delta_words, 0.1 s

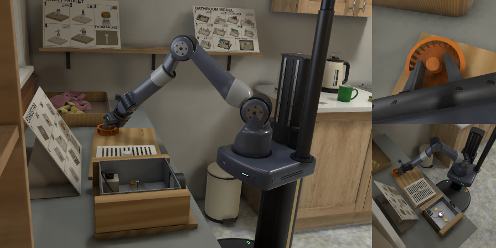R -332 555 1596, -53 71 47, 68 1 74, 38. Base. Camera 593, 2 31 95, 100 -6 0

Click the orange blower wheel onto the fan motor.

R down 1 tipaway 0 close 38 B500500500
